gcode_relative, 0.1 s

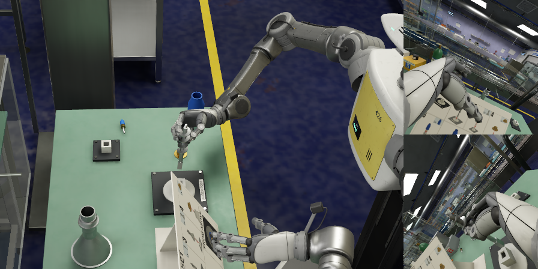R 595 -189 221, 44 90 -1, 90 -44 0, 8, tips 16 34 134, 25 58 135, 6 59 135, -11 47 60. L 535 276 395, 46 -77 -44, -88 -46 -12, 104, tips 9 10 133, 25 -112 135, 6 -113 135, -11 -113 131. Base. Camera 817 1113 1595, -15 -68 -72, -99 14 7

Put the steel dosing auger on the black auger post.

T1 G91 G1 X1.3 Y8.7 Z-7.2 A0.0 B0.0 C0.0 S0.0
T1 M100 (thumb) -0.9 -0.7 -0.1
